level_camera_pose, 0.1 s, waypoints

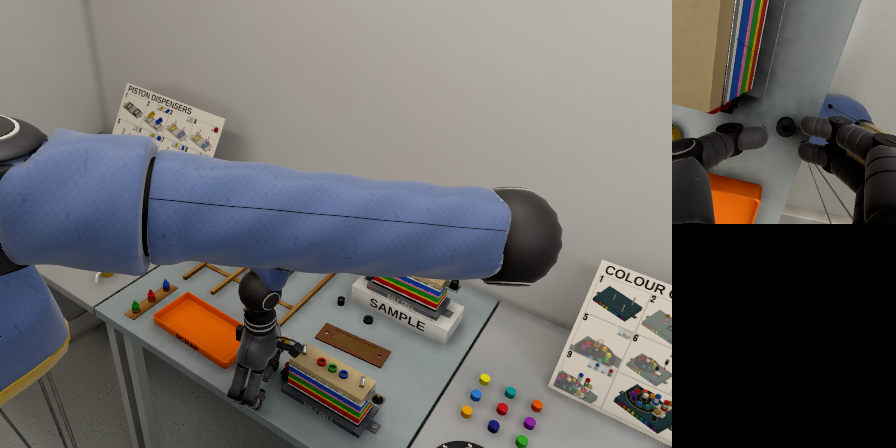R -88 925 750, 0 100 0, -37 0 -93, 31, tips 0 -27 159, 15 25 160, -15 26 160. Base. Camera 948, 4 56 83, 100 -7 0
R478731437500600500463500407031t500500500i500500500m500500500 B500500500

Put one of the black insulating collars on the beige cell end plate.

R478736437500600500462500407030
